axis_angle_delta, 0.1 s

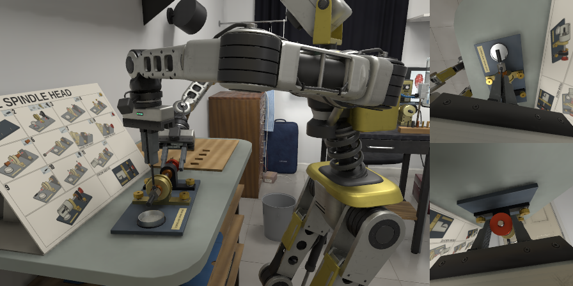R 452 -99 924, 17 74 -65, -98 21 -2, 43. L 495 94 1012, 0 0 -100, 79 -61 0, 4. Base. Camera 434 789 1229, -12 -96 -26, -99 13 -2

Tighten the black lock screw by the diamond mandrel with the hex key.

right position: 0.0 0.0 0.0; rotation: -0.87 0.28 -0.41 0.1; gripper: 3.3
left position: -0.1 -0.1 0.0; rotation: 0.00 0.00 1.00 27.5; gripper: 0.0
base: 0.0 0.0 0.0
